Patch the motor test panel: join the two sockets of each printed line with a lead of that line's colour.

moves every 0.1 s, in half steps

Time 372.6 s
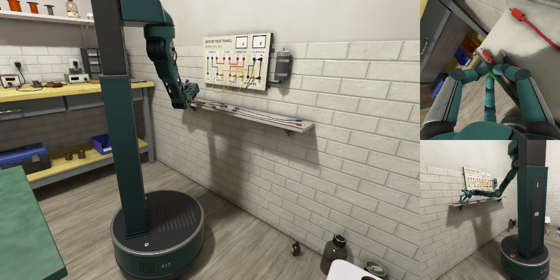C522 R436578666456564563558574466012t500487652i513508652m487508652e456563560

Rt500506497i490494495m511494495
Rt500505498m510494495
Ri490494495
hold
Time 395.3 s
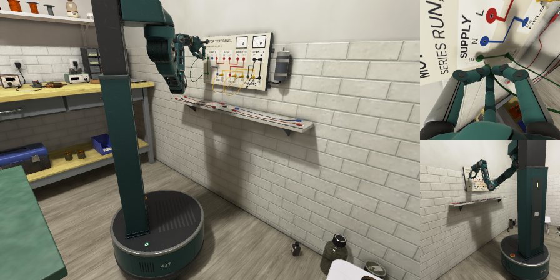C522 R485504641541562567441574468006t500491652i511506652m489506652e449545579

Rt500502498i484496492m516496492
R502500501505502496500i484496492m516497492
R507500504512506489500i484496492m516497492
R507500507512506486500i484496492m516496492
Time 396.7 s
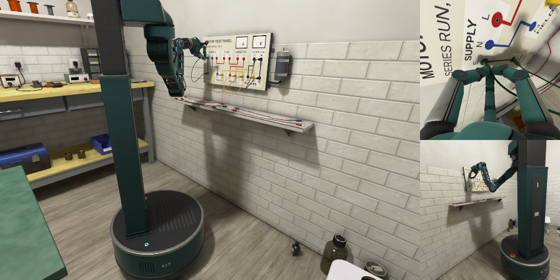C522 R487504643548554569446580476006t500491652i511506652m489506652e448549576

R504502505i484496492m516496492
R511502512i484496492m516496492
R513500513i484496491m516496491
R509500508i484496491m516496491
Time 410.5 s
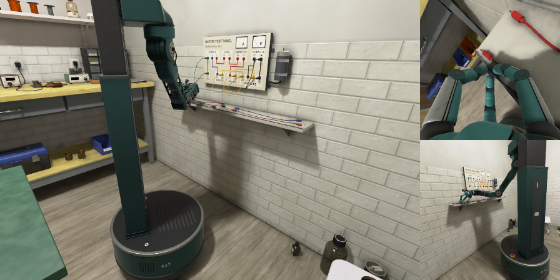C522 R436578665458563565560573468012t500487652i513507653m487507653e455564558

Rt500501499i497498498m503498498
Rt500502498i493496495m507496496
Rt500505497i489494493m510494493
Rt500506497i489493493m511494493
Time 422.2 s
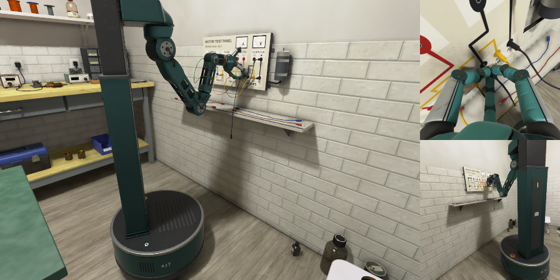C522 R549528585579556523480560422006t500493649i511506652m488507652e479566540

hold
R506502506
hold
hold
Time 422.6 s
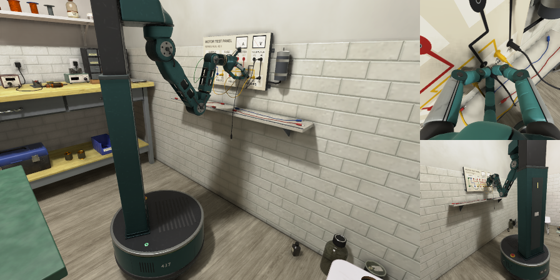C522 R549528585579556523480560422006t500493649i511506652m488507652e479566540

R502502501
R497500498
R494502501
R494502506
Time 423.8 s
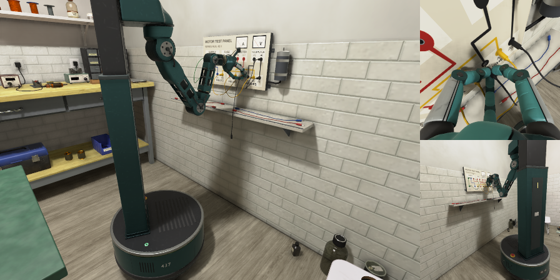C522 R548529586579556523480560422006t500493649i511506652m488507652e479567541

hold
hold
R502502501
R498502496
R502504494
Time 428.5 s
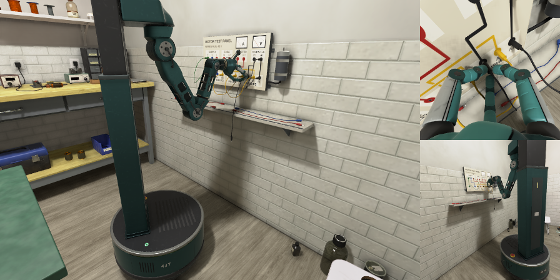C522 R549530584580549534491565425011t500486652i512507652m488507652e475571533

Rt500504500i496498500m504498500
Rt500504500i496498500m504498500
Rt500505500i496498500m502499500
Rt500504498i494497497m506497497
Rt500512493i484491490m516491490
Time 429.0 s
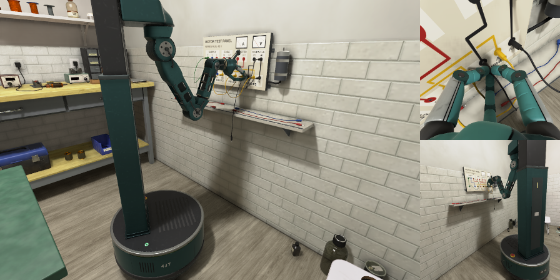C522 R549530584580549534491565425005t500490653i510506653m490506653e475571533

Rt500508496i490494494m511494494
hold
R502498504t500504498i493496496m508495496
R506498506
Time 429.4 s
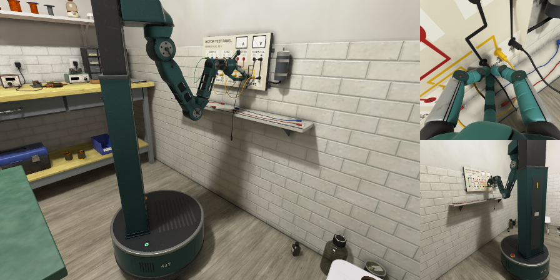C522 R549530584580549534491565425003t500492652i509505652m491505653e475571533

R510498511
R515500514
R518502516
R521504519
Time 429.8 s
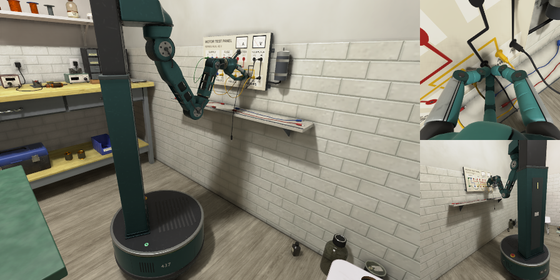C522 R549530585580550533491565425003t500492651i509505652m491505652e476570534

R520506518
R516504513
hold
hold
hold
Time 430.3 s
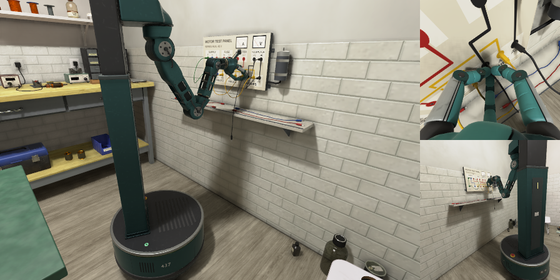C522 R550530586580550533491565425003t500493651i509505652m490506652e477570534

R509502508
R502500504t500503499
R502500504t500500499i496497498m505497497
R501500503t500494501i502501500m498501499
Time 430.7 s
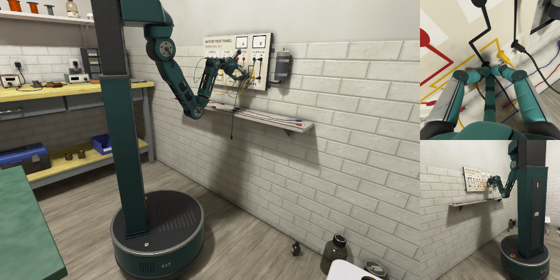C522 R550530586580550533491565425003t500492651i509505652m490506652e476570534

Rt500490501i506504500m494504500
R501498503t500490501i507504500m493504500
R499498502t500494501i506504501
R496496499i503502500
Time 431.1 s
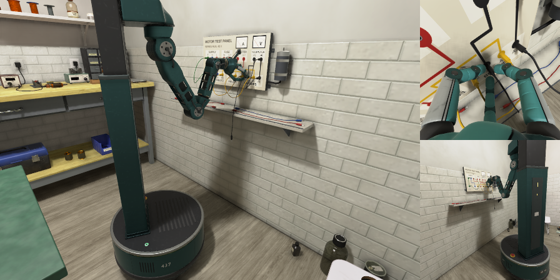C522 R550529586580550534491565425020t500481652i516509652m484509652e477570534

R492492497i501500500m499500500
R489490495
R486492496
R483490496496502499500t500497499i502501500m497501500
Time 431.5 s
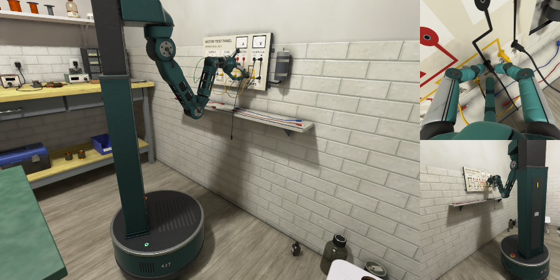C522 R548528586580549534491565425022t500481653i517510652m483510652e477570535

R477484495484508495500
R467476493472514491500t500498500i502501500
R451474492453520491500
R433478490441526492500
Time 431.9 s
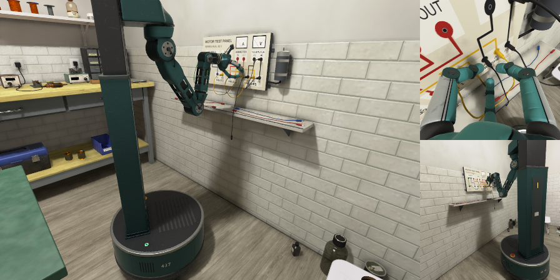C522 R541524583585550516487549414027t500478652i519511652m481511652e476566545

R412494485434524495500
R395512482429518499500
R391536477425510501500
R399558475423500500500
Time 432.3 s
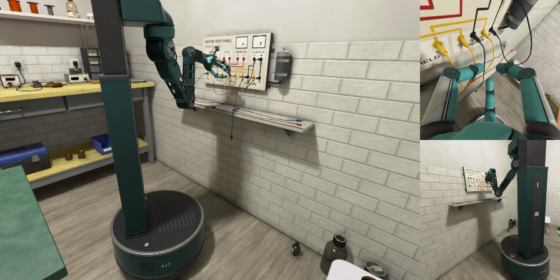C522 R523524579587547483476509403027t500478652i519511652m481511652e461564558

R422578473423486497500
R445592474423476497500
R473602475428468501500
R495608478432462506500
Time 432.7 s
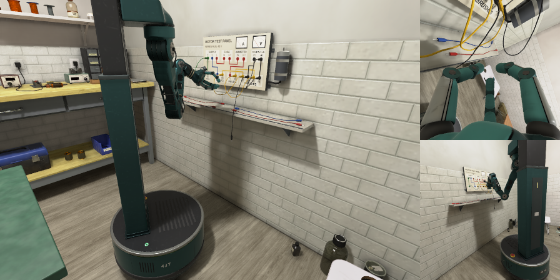C522 R508541574591531472487456411027t500478652i519511652m481511652e448575540

R513614480436458511500
R522618481440454516500
R525622480444452521500
R525622476448452525500
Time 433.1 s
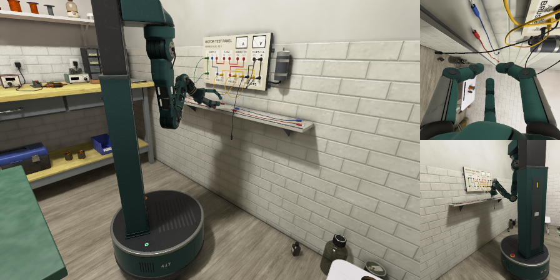C522 R512569569595530491521418447027t500478652i519511652m481511652e446581518

R525620476448450528500
R529618478450450529500
R535612487456450531500
R539602495460452531500
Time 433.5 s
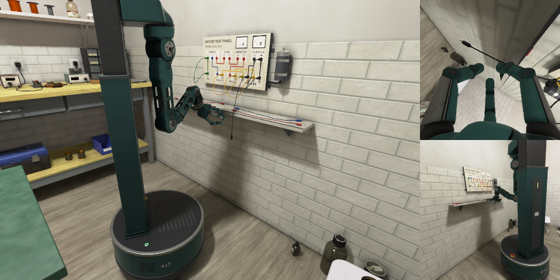C522 R518595565586549510550414491027t500478652i519511652m481511652e443581509

R539582499471458526500
R531560501481468521500
R516530501491484513500
R506508502
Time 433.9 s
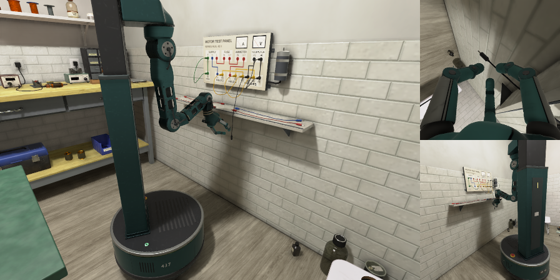C522 R524609566574564520562423517027t500478652i519511652m481511652e448581513

hold
hold
hold
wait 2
R506510502499498497500t500501500m501500500
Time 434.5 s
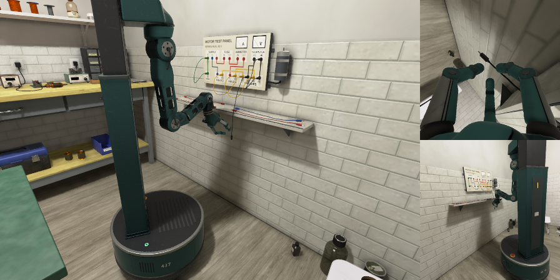C522 R524609566574564520562424517027t500478652i519511652m481511652e448581514

R514524504500498493500t500503500i498499500m502499500
R522538507499500490500t500502499i498499499
R528544509499500490500t500505498i493496498m506497498
R529536510t500499500i501500500m500500501
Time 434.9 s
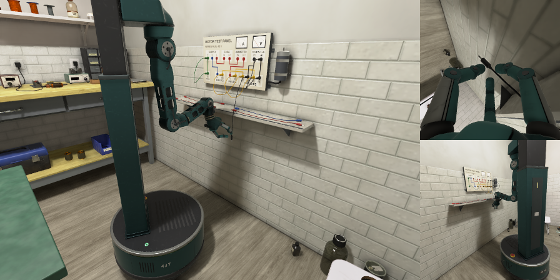C522 R528616567577560520557420518021t500481652i516509652m483510652e448581513

R526524508t500503500i497498499m503498499
R514512504t500500501i501501501m500500501
Rt500502499i497498499m503498498
R500500500t500499501i501500501m499500501
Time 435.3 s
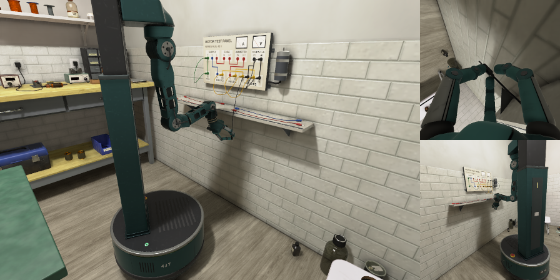C522 R532619568578559520557420518018t500483652i515509651m485509652e449581515

Rt500501501i500500501m501499501
Rt500503501i498499501m502499501
Rt500505500i497498500m504498500
Rt500505500i496498500m505497500
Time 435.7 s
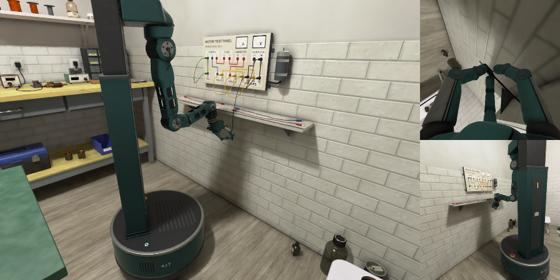C522 R532619568578559520557420518013t500485653i513508652m487508652e449581515

Rt500505500i496498500
Rt500505500i496498500m505497500
Rt500506500i500500499m500500499
Rt500502498i496498497m505497497
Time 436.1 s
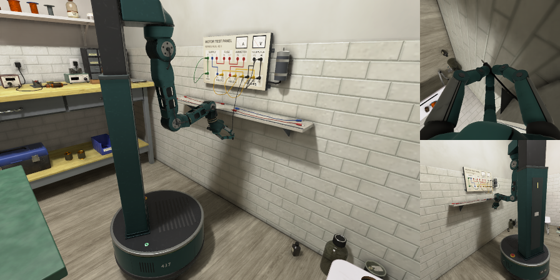C522 R532619568578559520557420518007t500490653i512507653m489506654e449581515

Rt500505496i491495495m509495494
Rt500504497
Rm508496496
Ri493496497
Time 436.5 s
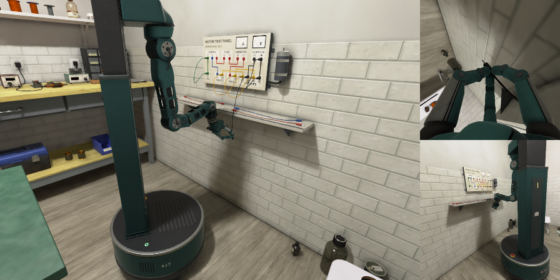C522 R532619568578559520557420518004t500492652i510506652m491505652e449581515

hold
hold
R496496495501498498500
R492490487499496497500
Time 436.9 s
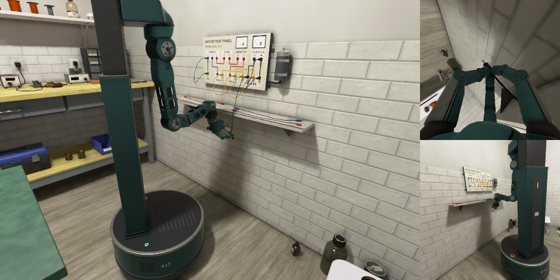C522 R532619568578559521556419518003t500492652i510506652m491505652e449581514

R493478478500488493500
R495462471502478487500
R497442465501464477500
R499424461499452468500
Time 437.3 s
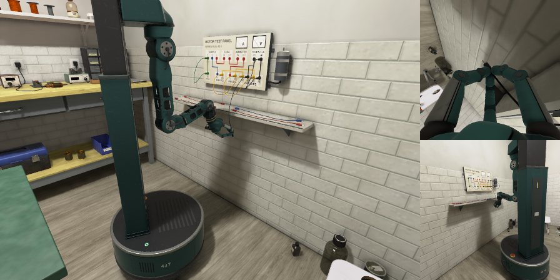C522 R530611562579551534545414526003t500492652i510506652m491505652e442581508

R496412462494446462500
R495404463491444456500
R496402469490444453500
R497402472488444452500
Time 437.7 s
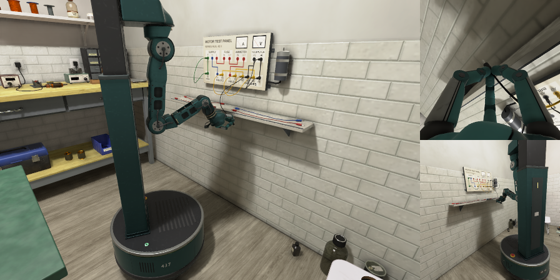C522 R529590555571531563503409541003t500492652i510506652m491505652e431580505

R500402474486446448500
R502400475486448445500
R502400475484448444500
R502398475483448441500
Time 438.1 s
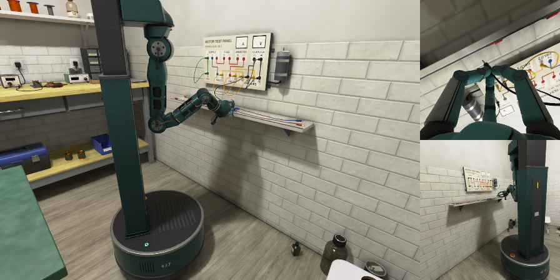C522 R529568550550515585453422541003t500492652i510506652m491505652e436581509

R499398480483448439500
R495398490481448438500
R494400501478450438500
R496400509476450439500
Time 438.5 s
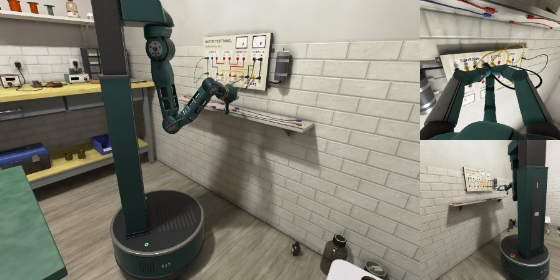C522 R527546548521512597412458524003t500492652i510506652m491505652e456580506

R500398522473454439500
R509400530469460437500
R518400538466468435500
R528402545464476434500
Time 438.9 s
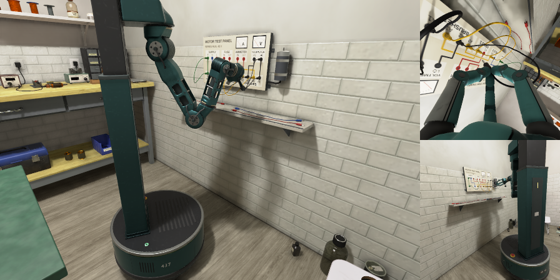C522 R529525554501530595400506499003t500492652i510506652m491505652e485570503

R542406549465484432500
R555414550464492431500
R565426550464500434500
R570442550468504439500
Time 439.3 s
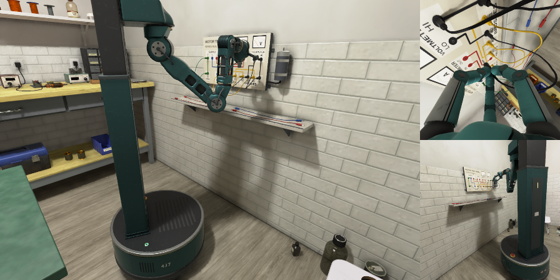C522 R538509563512550586413546485003t500492651i510506652m491505652e508552512

R565464547474506452500
R555484541480508465500
R537500531488506478500
R522508521495504490500
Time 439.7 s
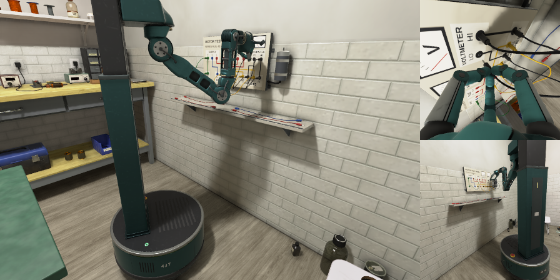C522 R551503572532558575431568477003t500492651i510506652m491505652e510547523

R510508511
hold
hold
hold
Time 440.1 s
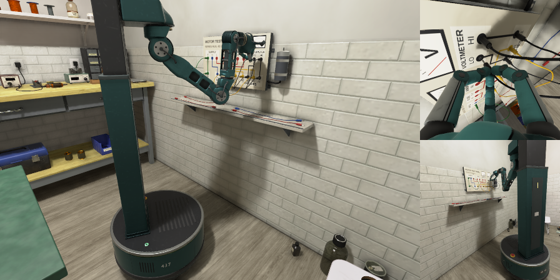C522 R553504574534558574432570477003t500492651i510506652m491505652e509547525

hold
R503500502502498497500
R508500505505496496500
R508500505
R507500504
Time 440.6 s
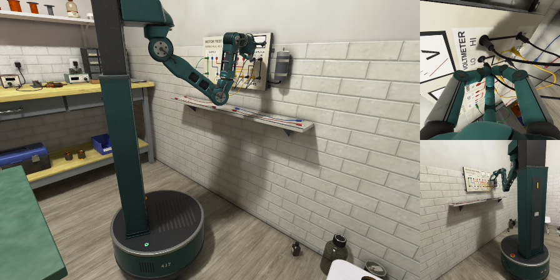C522 R555504575534556576434571477003t500492651i510506652m491505652e509549524

R506500506
R503502507
R502500504
R502500501
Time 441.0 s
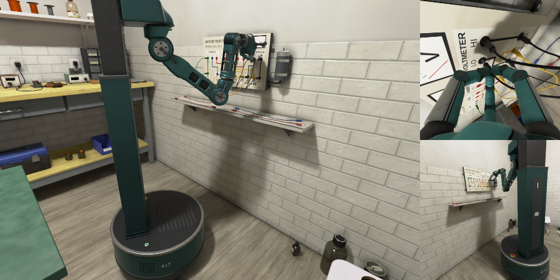C522 R555504576534556576434571477003t500492651i510506652m491505652e509549525

Rt500503498
hold
hold
hold
R504500505
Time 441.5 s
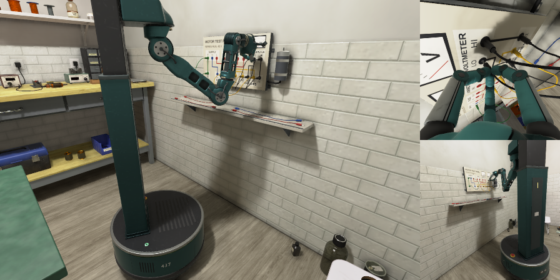C522 R555504576534556576434571477003t500493651i510506652m491505652e509549525

R508500510
R511500512
R513502516
R514506519
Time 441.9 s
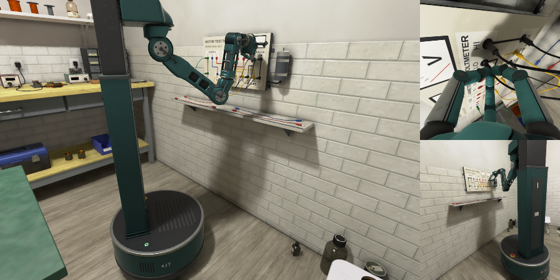C522 R557504577534556576434571477003t500493651i510506652m491505652e509548526

R514506519
R516508520
R516508523
hold
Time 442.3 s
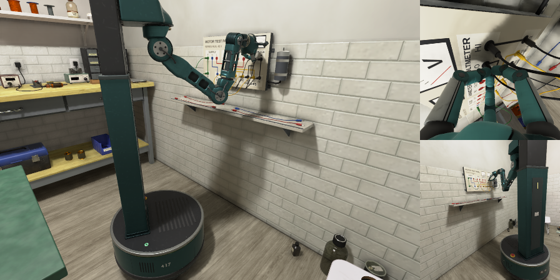C522 R558504579534556576434571477003t500494650i511506652m490506652e509548527

hold
R512508515
hold
hold
R507506507
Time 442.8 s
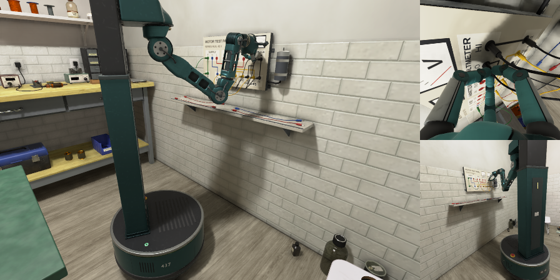C522 R558504579534556576434571477003t500494650i511506652m490506652e509548527

R502502501t500501500i494497498m506497498
R502502501t500501500i498499499m502499499
R502500501t500500499i501500500m499500500
Rt500499500i502501500m499501500
R502500501t500498500i502501500m498501500
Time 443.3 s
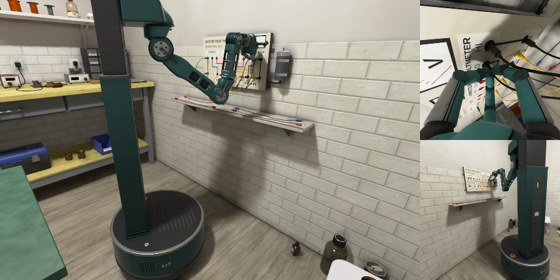C522 R558504578534556576434571477005t500493650i512507652m489506652e509548526

R500498500t500497500i502501500m498501500
R499496497t500493500i505503500m495503500
R498494492t500492501i504502500m495503500
R496490488t500493502m497502500
